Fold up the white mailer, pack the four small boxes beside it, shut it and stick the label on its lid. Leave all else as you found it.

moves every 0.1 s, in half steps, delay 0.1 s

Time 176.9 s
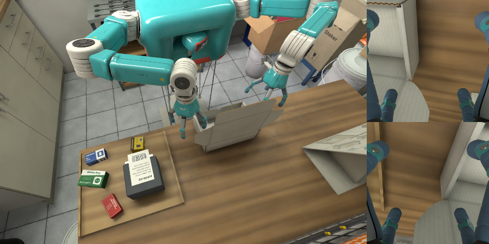C558 R500638334504599490597494475103t500442623i559500623m500558623r442500623e431584359 L580635363481598488545519587120t500566623i568500623m500433623r435500623e629586425

R377500470503476504500e409504523 L550482534513480542500
R378502474505472503500e410502531 L541492517517466540500
R377504480507468505500e417504534 L536498508521456541500
R376502484505464505500 L533500505523452541500
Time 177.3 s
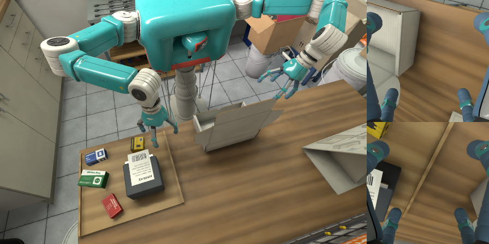C558 R474638328503600493600496494103t500442623i558500623m500558623r442500623e411585364 L590632369454588491522522595117t500565623i565500623m500435623r435500623e640590441

R376502486505462505500 L533502503523450541500
R376504486505462505500 L531502503523450541500
R378504484505464505500 L531500505521452539500e517514540
R378504484505462505500 L521500505515468528500e512506533
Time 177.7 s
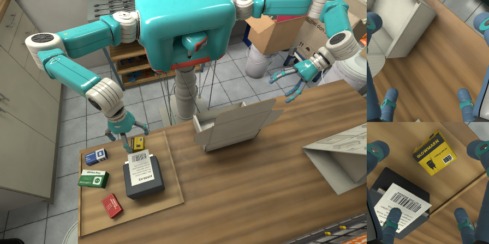C558 R447640324501600498598499522103t500442623i558500623m500558623r442500623e395586372 L596633370433572483482506598117t500565623i565500623m500435623r435500623e644595449

R378504486507462505500 L509498503
R376506484507462505500
R376506484505462505500
R376502486505462505500
